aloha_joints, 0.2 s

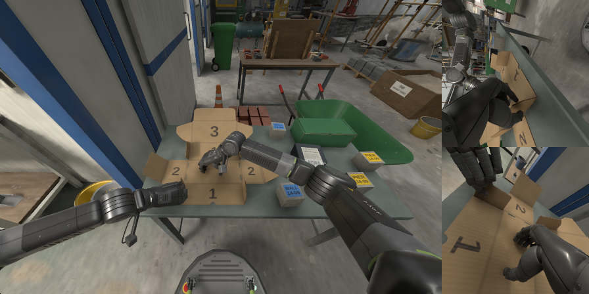R joints 60 17 -72 82 68 -60 -18, 474 42 20, -1 -7 -100, 26 96 -7, 63, tips 15 8 124, 21 86 125, 4 86 125, -12 86 122, -27 88 109. L joints 25 68 -57 134 36 -34 -30, 355 166 51, 61 2 -79, -3 100 0, 10, tips 15 -29 124, 16 -65 126, 7 -43 74, -10 -40 66, -22 -39 60. Torso joints 289. Base. Head 0 45. Camera 92 1 599, 68 0 -73, 0 -100 0
[0.436, 1.181, -0.989, 2.335, 0.622, -0.596, -0.531, 0.11, 0.015, -0.029, 0.124, 0.016, -0.065, 0.126, 0.007, -0.043, 0.074, -0.010, -0.040, 0.066, -0.022, -0.039, 0.060, 1.049, 0.296, -1.262, 1.427, 1.179, -1.053, -0.311, 0.66, 0.015, 0.008, 0.124, 0.021, 0.086, 0.125, 0.004, 0.086, 0.125, -0.012, 0.086, 0.122, -0.027, 0.088, 0.109, 0.289, 0.000, 0.000, 0.000, 0.000, 0.777]

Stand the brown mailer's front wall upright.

[0.441, 1.177, -0.988, 2.337, 0.625, -0.603, -0.531, 0.11, 0.015, -0.029, 0.124, 0.015, -0.065, 0.126, 0.006, -0.043, 0.074, -0.010, -0.040, 0.066, -0.022, -0.039, 0.060, 1.047, 0.283, -1.285, 1.401, 1.170, -1.075, -0.312, 0.66, 0.015, 0.009, 0.124, 0.024, 0.086, 0.126, 0.004, 0.087, 0.126, -0.012, 0.086, 0.122, -0.028, 0.088, 0.109, 0.288, 0.000, 0.000, 0.000, 0.000, 0.776]
